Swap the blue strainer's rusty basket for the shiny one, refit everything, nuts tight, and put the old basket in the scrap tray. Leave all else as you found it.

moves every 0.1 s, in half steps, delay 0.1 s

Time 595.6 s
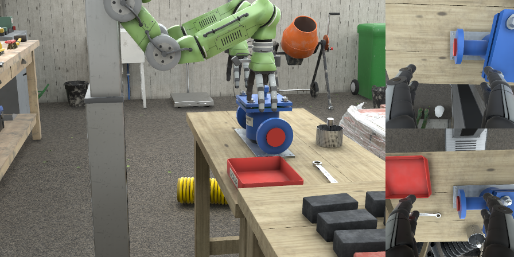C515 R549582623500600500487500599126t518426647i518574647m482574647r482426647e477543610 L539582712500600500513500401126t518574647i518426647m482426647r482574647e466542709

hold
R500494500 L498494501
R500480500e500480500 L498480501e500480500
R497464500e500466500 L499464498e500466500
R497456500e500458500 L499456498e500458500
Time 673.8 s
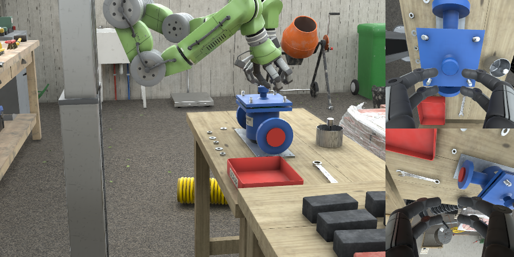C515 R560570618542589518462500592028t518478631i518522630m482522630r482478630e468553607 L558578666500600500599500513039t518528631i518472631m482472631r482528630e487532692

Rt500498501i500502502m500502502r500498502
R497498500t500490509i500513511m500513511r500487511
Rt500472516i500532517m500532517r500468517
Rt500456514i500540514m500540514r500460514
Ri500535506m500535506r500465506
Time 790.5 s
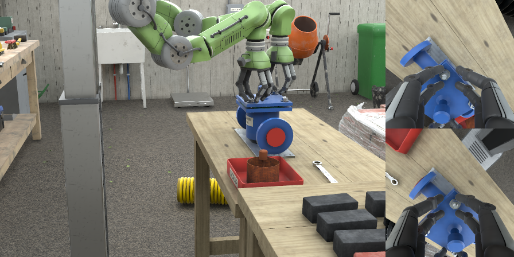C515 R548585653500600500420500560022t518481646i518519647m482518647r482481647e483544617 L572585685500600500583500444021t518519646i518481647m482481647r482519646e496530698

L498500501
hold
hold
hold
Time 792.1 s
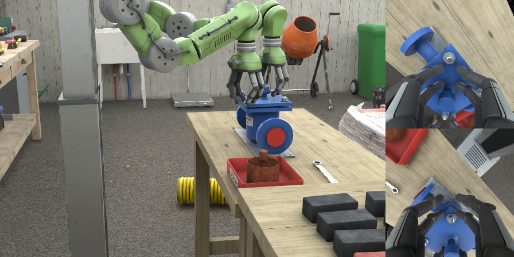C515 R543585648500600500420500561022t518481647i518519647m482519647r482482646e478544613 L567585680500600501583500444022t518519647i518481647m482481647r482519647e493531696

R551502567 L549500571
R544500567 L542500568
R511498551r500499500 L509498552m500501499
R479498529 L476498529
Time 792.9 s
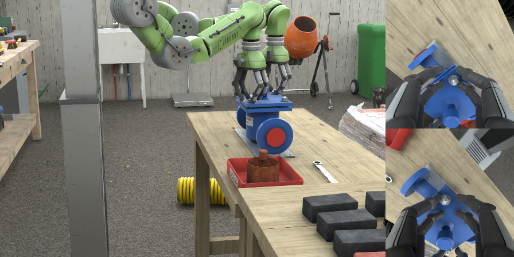C515 R543585657501600500420500560023t518480647i518519647m482519647r482481646e481545616 L567585688500600500583500444022t518519647i518481647m482481646r482521647e491532699

Lr500498499
hold
hold
hold
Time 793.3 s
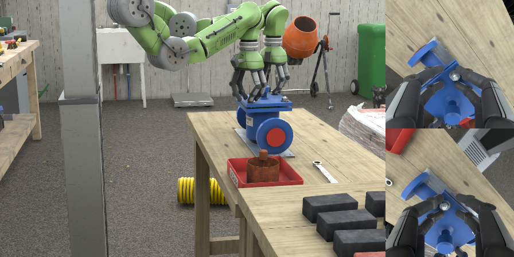C515 R543585657500600500420500561022t518481647i518519647m482519647r482481646e481544616 L567586688500600500583500444022t518519647i518481647m482481646r482519646e491532699

R497498500
R497498500 L496496498
hold
L500498500
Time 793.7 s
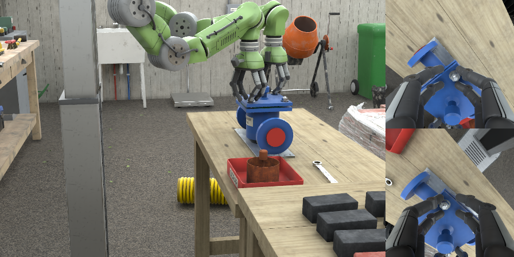C515 R543585657500600500420500561022t518481647i518519647m482519647r482481646e481544617 L567585688500600500583500444022t518519647i518481647m482481646r482519646e491532699

hold
hold
R499476496 L502476503
R496454488 L508456504
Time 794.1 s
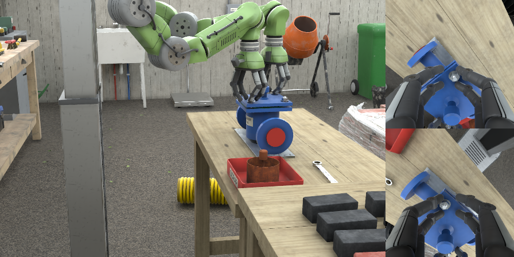C515 R544584657500600500420500561022t518481647i518519647m482519647r482481646e481544617 L568584689500600500583500444022t518519647i518481647m482481646r482519646e492531699

R494454477 L517454507
R492468471 L522468511
R495482479 L516480509
R499494491
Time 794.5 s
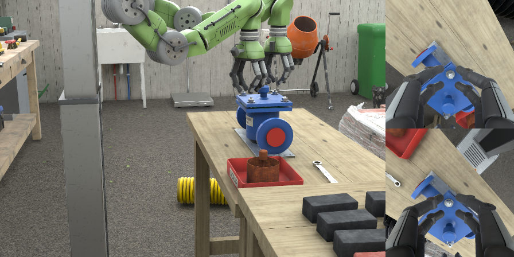C515 R543576652500600500420500561022t518481647i518519647m482519647r482481646e480540615 L572576690500600500583500444022t518519647i518481647m482481646r482519646e496527700

hold
L498500501
Rt500499500i500501500m500501500
Rt500492503i500508502m500508502r500492503
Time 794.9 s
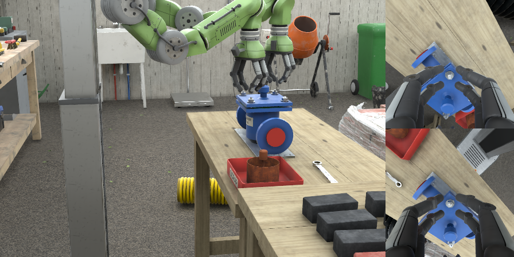C515 R543577652500600500420500561022t518481647i518519647m482519647r482481646e480540615 L572577691500600500583500444022t518519647i518481647m482481646r482519646e496527700

Rt500475506i500526505m500526505r500478505
Rt500461503i500541503m500541503r500459503
Rt500457498i500542498m500542498r500458498
Rt500471495i500530495m500530495r500470496
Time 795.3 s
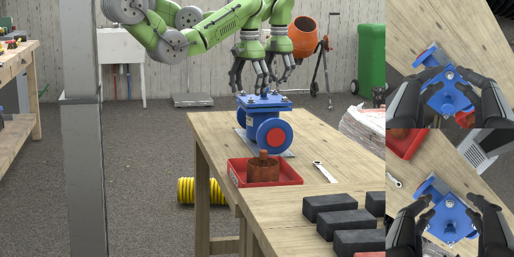C515 R543577652500600500420500561097t518443651i518556651m482556651r482445651e480540615 L572577691500600500583500444022t518519647i518481647m482481646r482519646e496527700

Rt500484496i500518495m500518495r500481495
Rt500492498r500490498
Rt500496499
Rt500497499i500502500m500502500
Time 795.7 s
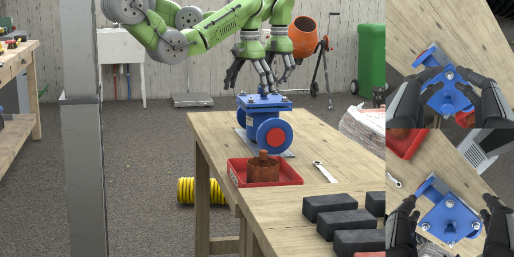C515 R543577652500600500420500561126t518426647i518573646m482573646r482426647e480540615 L572577691500600500583500444022t518519647i518481647m482481646r482519646e496527700

hold
Rt500501500
Rt500501500e496482498 Le506518501
Le507526500
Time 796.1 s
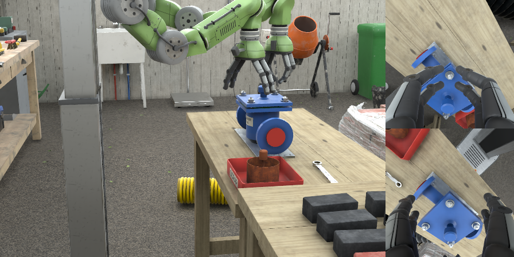C515 R543577652500600500420500561126t518426647i518574647m482574647r482426647e480538615 L572577691500600500583500444022t518519647i518481647m482481646r482519646e497528700

hold
R497500500500502500500t500502500i500498500m500498500r500502500
R509500489500516500500t500508500i500492500m500492500r500508500e504494499 L492488513
R524502476500538500500t500512500i500488500m500488500r500512500e512494499 L483482531
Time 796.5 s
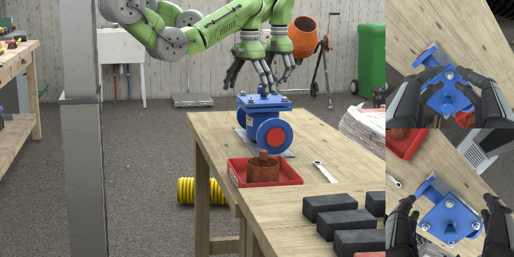C515 R544577651500600500423500564126t518429647i518571647m482571647r482429647e480537615 L572576692500600500583500444022t518519647i518481647m482481646r482519646e497530700

R542504459500562500500t500511500i500489500m500489500r500510500 L470484558
R555508447500582500500t500509500i500489499m500490499r500510499 L457494581
R564508441499594498500t500506500i500489500m500490500r500510500 L450498596
R565508440499596498500t500505500i500489500m500489500r500510500e527506501 L448500600e467538533
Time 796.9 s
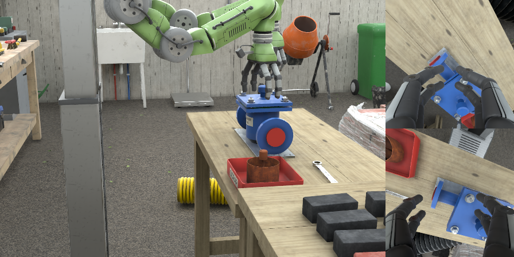C515 R555578640499600500469500595098t518442647i518556647m482557647r482443647e486539615 L564574707501600500583499444022t518519647i518481647m482481646r482519646e489530706

R566508437499596498500t500505500i500488500m500488500r500511500 L446500601
R566508437500596500500t500507500i500489497m500489498r500511499 L447500598
R566506437499596498500t500508500i500489492m500489493r500511495 L442496594
R565510435499596498500t500508500i500487486m500488487r500512489 L433500589
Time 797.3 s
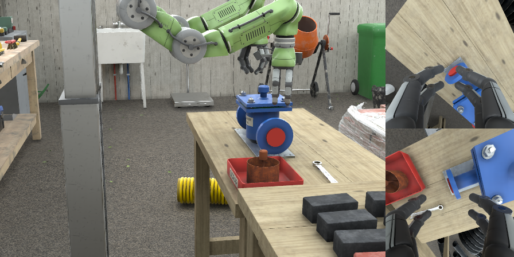C515 R570581627499600500539500592076t518450647i518542644m482542645r482457646e497539613 L552574728501600499583499444021t518519647i518481647m482481646r482519646e480535712

R566516437499596498500t500508497i500488487m500488486r500512485 L424500583
R564526438499598498500t500509493i500489491m500489490r500511488 L418500579
R559544442499590498500t500509490i500497496m500495495r500509493 L411498572
R554562448499580498500t500510488i500498499m500497499r500503498 L405500564
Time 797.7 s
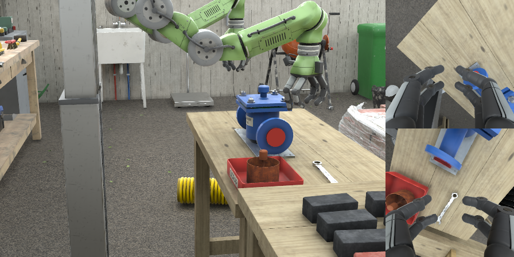C515 R584587614499600500589501546051t518461640i518528631m482529631r482471631e509540610 L536574745501600499583499444021t518519647i518481647m482481646r482519646e469535713

R540580460499562498500t500511490i500497500m500497500r500503500 L404500558
R527592472499544496500t500509494m500497500r500502500 L401500554
R514598485499526496500t500504500i500499500m500499500r500501500 L400500553
R505596494500512497500t500497502i500495498m500494498r500506498 L403500550
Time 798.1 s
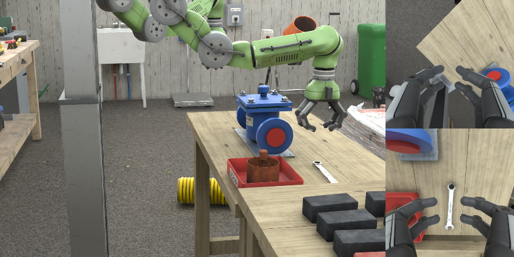C515 R591605607499600500599501512038t518473631i518526631m482526631r482474630e514541607 L515574756501600500583499444021t518519647i518481647m482481646r482519646e458534709

R500580500500504497500t500502499i500499500m500499500r500501500 L424508541
R498498501500500500500 L498500501500500500500
hold
R500480500
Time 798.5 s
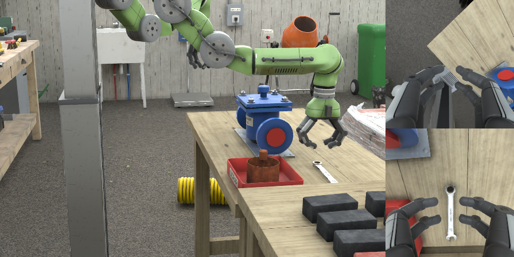C515 R591610607499600500600501509035t518474631i518525630m482525630r482475630e515541607 L510574759501600500583499444021t518519647i518481647m482481646r482519646e457533708

Ri500501500 L499500498
hold
hold
R496504501 L507498507
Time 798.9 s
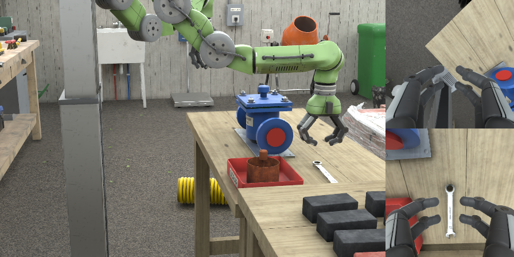C515 R591610607499600500599501510035t518475630i518525631m482525631r482475630e515541607 L510574759501600500583499444021t518519647i518481647m482481646r482519646e457533708

R497514502 L527498521e526492523
R498524501500500497500 L547500536e542488539
R498530501 L563500549
R498530501 L560498548
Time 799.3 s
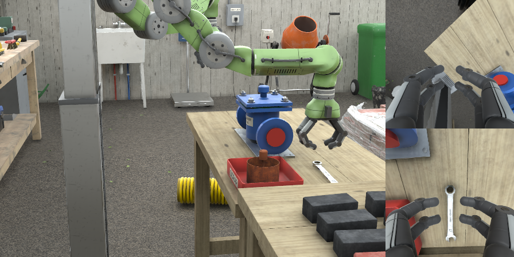C515 R591615607500600500600500510035t518475630i518526631m482525631r482475630e515542607 L519574766500600499583499444021t518519647i518481647m482481646r482519646e465532716

R498522501 L546496538503500500500
R497512500 L525498522
hold
R496498498 L499496498
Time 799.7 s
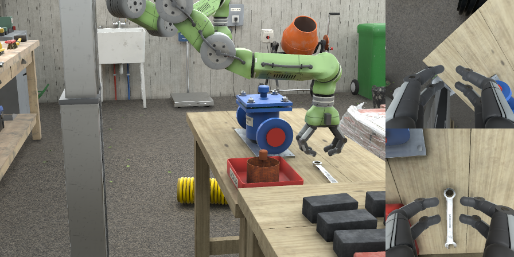C515 R591619608500600500599500510035t518475630i518526631m482525631r482475630e515542607 L527574772500600500583500444021t518519647i518481647m482481646r482519646e471531721

hold
hold
hold
hold
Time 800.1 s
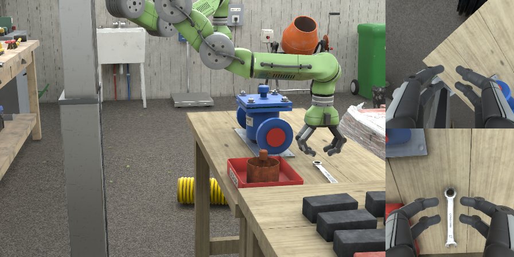C515 R591618607500600500599500510035t518475630i518526631m482525631r482475630e515542607 L526574771500600500583500444021t518519647i518481647m482481646r482519646e471531721

R500498500
R499498498 L499500498
hold
hold
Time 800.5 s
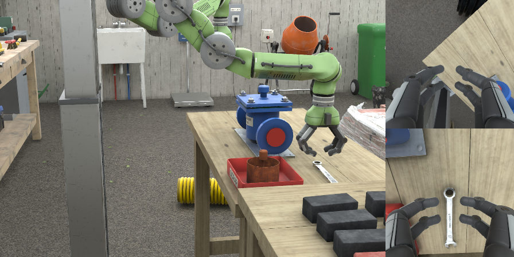C515 R591618607500600500599500510035t518475630i518526631m482525631r482475630e515542607 L527574771500600500583500444021t518519647i518481647m482481646r482519646e471531721

L497498500
R499504498
R499526498
R497544500
R499548498
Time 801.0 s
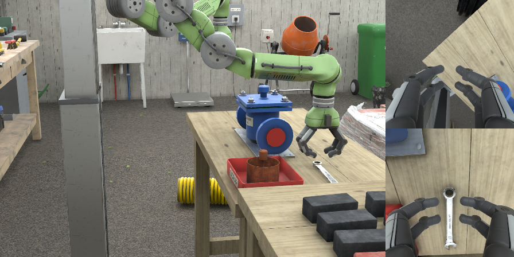C515 R591622607499600500599501510035t518475630i518526631m482525631r482475630e517541607 L527574771500600500583500444021t518519647i518481647m482481646r482519646e471531721

R499540498
R499522498
R497508500t500503500i500497500m500497500r500503500
Rt500505500i500495500m500495500r500505500
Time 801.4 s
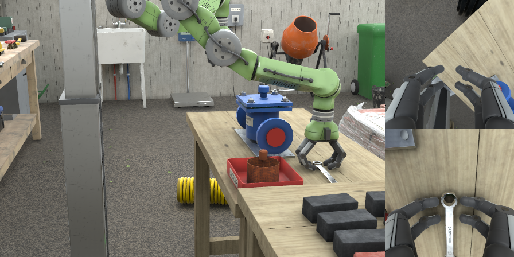C515 R591629607500600500599500510035t518475630i518525630m482525630r482475630e519539607 L527574771500600500583500444021t518519647i518481647m482481646r482519646e471531721

hold
Rt500503500i500495500m500495500r500505500
Rt500502500i500495500m500495500r500505500
Rt500502500
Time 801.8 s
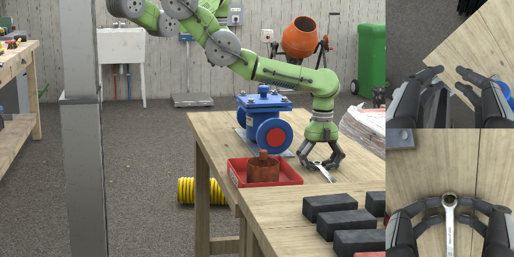C515 R591629607500600500599500510025t518480630i518520630m482519630r482481630e519540607 L527574771500600500583500444021t518519647i518481647m482481646r482519646e471531721

Rt500503500i500495500m500496500r500504500
Rt500498500i500501500m500496500r500504500
Rm500496500r500502500
R497502500499500498500m500496500r500499500
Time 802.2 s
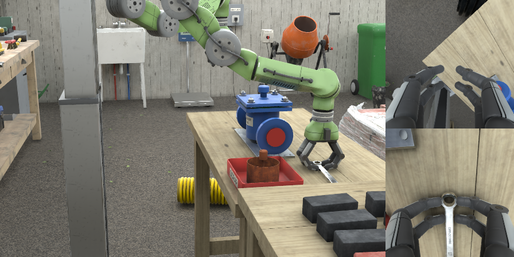C515 R591629607500600500600500510023t518480630i518519630m482515630r482484630e519540607 L527574771500600500583500444021t518519647i518481647m482481646r482519646e471531721

Rt500505499i500494498m500495498r500506498
Rt500513495i500483492m500486492r500516492
R497500500t500518491i500476485m500478484r500524484
R499496498t500517490i500475484m500476483r500525483
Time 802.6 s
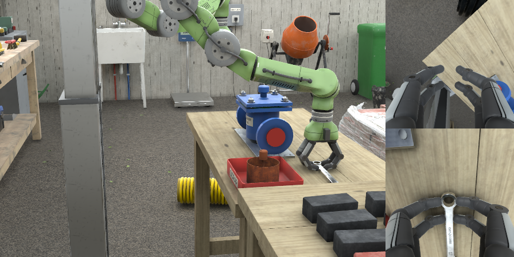C515 R591630607500600500600500510019t518482630i518517630m482513630r482486630e518540607 L527574771500600500583500444021t518519647i518481647m482481646r482519646e471531721

R499492498r500523484
R499484498i500475483m500477485r500523486
R497478500
R497474500
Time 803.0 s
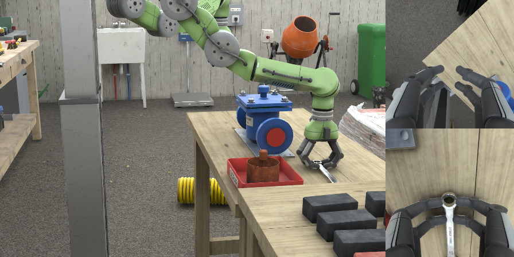C515 R591628607500600500600500510019t518482630i518517630m482512629r482487629e517541607 L527574771500600500583500444021t518519647i518481647m482481646r482519646e471531721

R497470500500500500500
R497468500
R499472498
R499484498
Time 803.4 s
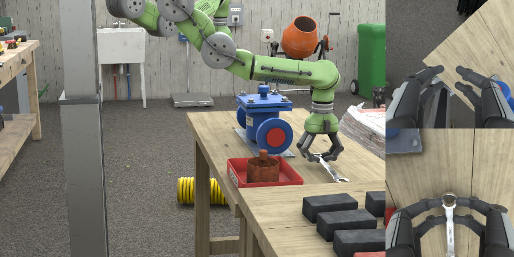C515 R591622607501600500600499510019t518482630i518517630m482512629r482487629e515542607 L527574771500600500583500444021t518519647i518481647m482481646r482519646e471531721

R500492500
hold
hold
R497474500
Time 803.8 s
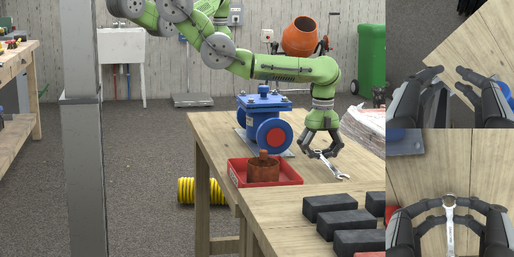C515 R591621607500600500600500510019t518482630i518517630m482512629r482487629e515542607 L527574771500600500583500444021t518519647i518481647m482481646r482519646e471531721

R497448500
R497422500
R497404500
R497394500
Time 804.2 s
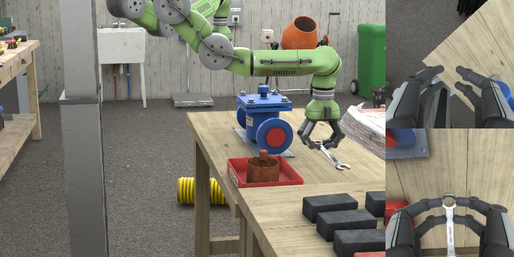C515 R591609607501600500600499510019t518482630i518517630m482512629r482487629e513542607 L527574771500600500583500444021t518519647i518481647m482481646r482519646e471531721

R497392502498498501500
R491394509498494501500
R484396519498490501500t501517489m500478485
R470406533500482503500
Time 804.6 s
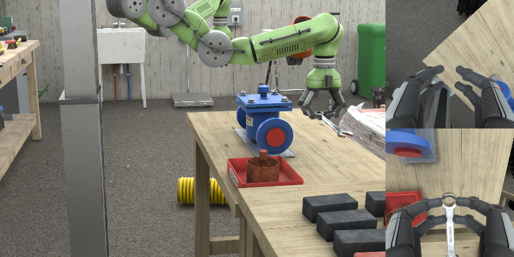C515 R590587608501600500599499513019t518482630i518517630m482512629r482487629e513539608 L527574771500600500583500444021t518519647i518481647m482481646r482519646e471531721

R456418548500472503500
R443438562500464503500
R434456570500460503500
R429476576500456503500
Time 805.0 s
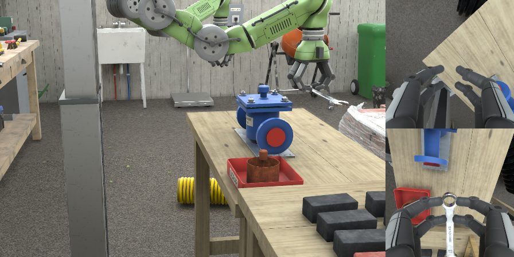C515 R580571619501600500594499533019t519482630i518517630m482512629r482487629e506535612 L527574771500600500583500444021t518519647i518481647m482481646r482519646e471531721

R426490579498454501500
R426498579498454501500
R427500580500452503500
R426500579501452502500
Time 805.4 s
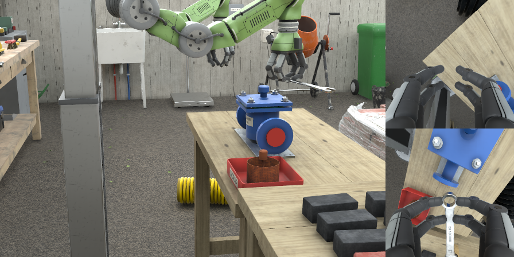C515 R565569636501600499579500562019t519482630i518517630m482512629r482487630e495535616 L527574772500600500583500444021t518519647i518481647m482481646r482519646e471531721

R425500577501452502500
R419500569501446502500
R411500557500440503500
R401500540498432501500
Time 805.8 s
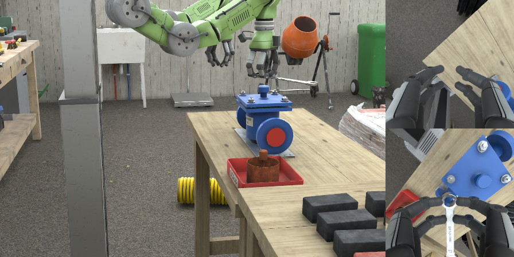C515 R549569651500600500550500587019t519482630i518517630m482512629r482487630e484534617 L527574772500600500583500444021t518519647i518481647m482481646r482519646e471531721

R396500522500426500500
R394500498501422502500
R394500481500420503500
R395502471500418503500
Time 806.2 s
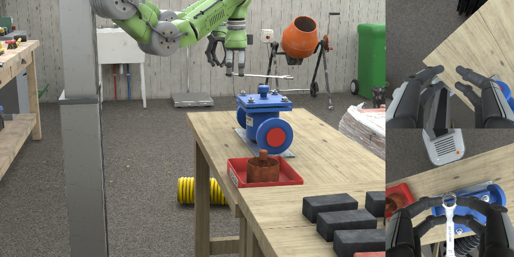C515 R528569655501600500498500600019t519482630i518517630m482512629r482487630e468533608 L527574772500600500583500444021t518519647i518481647m482481646r482519646e471531721

R399504468500420500500
R412518469500430500500e431472429 Le500502500
R427534473498444501500e448486439
R454542483500466503500
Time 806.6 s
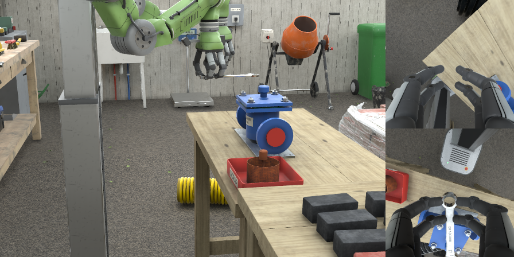C515 R508571649501600500447501585019t519482630i518517630m482512629r482487630e455530594 L527574771500600500583500444021t518519647i518481647m482481646r482519646e471531722

R478540493501484502500
R494526499
R501514502
Rt499517488i500474482m500478486
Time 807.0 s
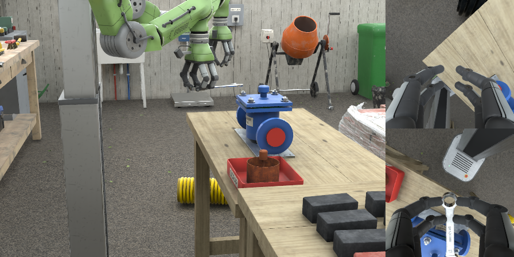C515 R504579647500600500438500578019t519482630i518517630m482512629r482487630e453533592 L527574771500600500583500444021t518519647i518481647m482481646r482519646e471532722

hold
hold
hold
hold
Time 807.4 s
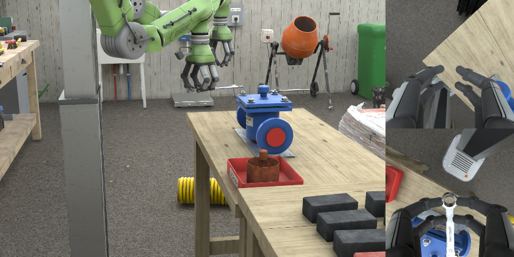C515 R504579647500600500438500578019t518483630i518517630m482512630r482487630e453533593 L527574771500600500583500444021t518519647i518481647m482481646r482519646e471532722

R496498498
hold
hold
hold
R503516500500498497500
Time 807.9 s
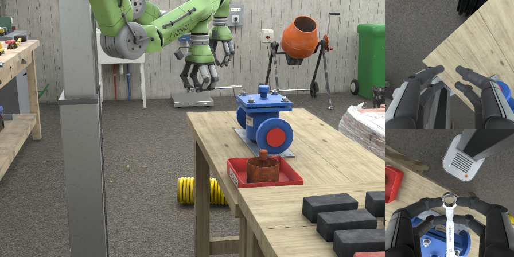C515 R504579647500600500438500578019t518483630i518517630m482512630r482487630e453533592 L527574771500600500583500444021t518519647i518481647m482481646r482519646e471532722

R505532504500496497500
R507534507
R507526510
R508516511
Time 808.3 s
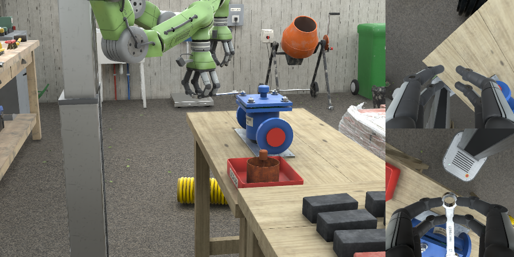C515 R506586649500600500436501577019t518483630i518517630m482513630r482487630e454537593 L527574771500600500583500444021t518519647i518481647m482481646r482519646e471532722

R508504511
R507498510
R504498509
R503498508
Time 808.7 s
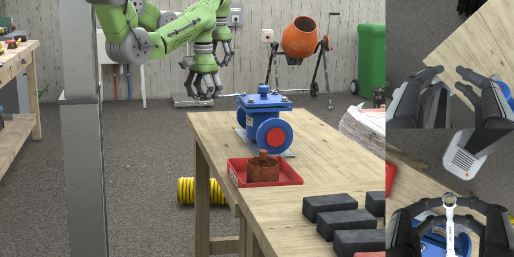C515 R507586652500600500436501577019t518483630i518517630m482513630r482487630e456537595 L527574772500600500583500444021t518519647i518481647m482481646r482519646e471532722

R503498505
R502498503
R502498503
R501498504
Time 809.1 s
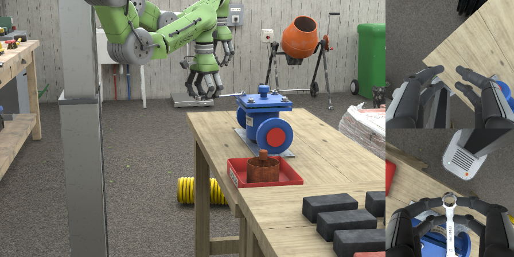C515 R508587652500600500436500577019t518483630i518517630m482513630r482487630e457538596 L526574771500600500583500444021t518519647i518481647m482481646r482519646e471532722

R499498508
R494498512502504499500
R488498514502508499500
R484498519500514500500
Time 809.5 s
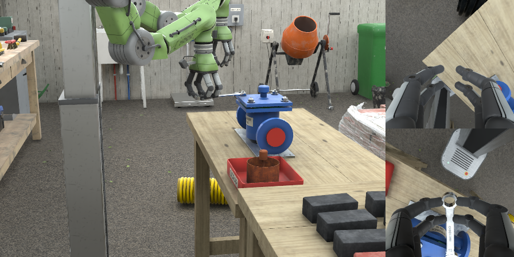C515 R507586655501600500439500579019t518483630i518517630m482512630r482487630e458538596 L527574772500600500583500444021t518519647i518481647m482481646r482519646e471532722

R483498521500516500500
R485498520502516499500
R488498518503514500500
R497498507501504502500
